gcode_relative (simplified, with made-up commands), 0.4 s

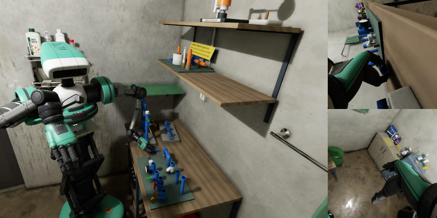R 535 -206 501, 0 0 -100, 100 0 0, 96, tips 15 -12 123, 21 106 124, 4 106 125, -13 107 122, -28 104 102. L 240 470 21, 46 72 -52, -85 52 -3, 21, tips 15 -27 124, 24 -64 125, 6 -63 125, -10 -40 62, -21 -40 56. Base. Camera 1085 -368 939, -61 68 -42, 72 69 7

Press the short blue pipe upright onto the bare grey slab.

T2 G91 G1 X-3.8 Y-6.7 Z16.2 A-0.6 B-0.5 C0.5 S6.4
T2 M100 (ring) 0.1 -0.4 -3.0
T2 M100 (little) -0.7 0.2 -1.5
